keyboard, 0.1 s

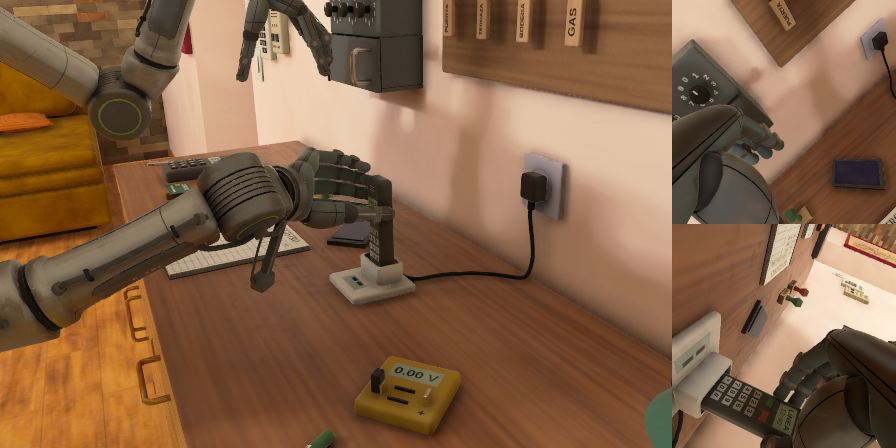R 36 279 799, 89 27 36, -39 5 92, 36, tips 18 29 148, 25 83 149, 5 83 149, -15 82 145, -33 80 130. L -92 116 1049, 0 100 0, -98 0 -19, 114, tips 18 13 147, 25 -124 148, 5 -124 149, -15 -125 145, -33 -123 122. Camera 397, -2 35 94, 100 5 0

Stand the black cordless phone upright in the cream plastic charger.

R> x15
